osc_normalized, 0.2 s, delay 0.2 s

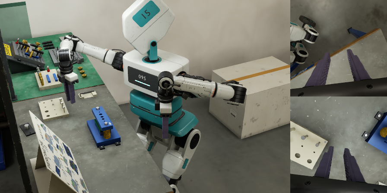R 378 -308 974, 0 1 -100, 12 99 1, 27. L 350 299 1018, 0 0 -100, 78 62 0, 44. Base. Camera 1433 1108 1994, -66 -56 -51, -64 77 -2

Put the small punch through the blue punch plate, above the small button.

[0.004, -0.121, -0.107, -0.002, -0.003, -0.171, 0.58, 0.000, 0.000, 0.000, 0.000, 0.000, 0.000, 0.31, 0.000, 0.000, 0.000]
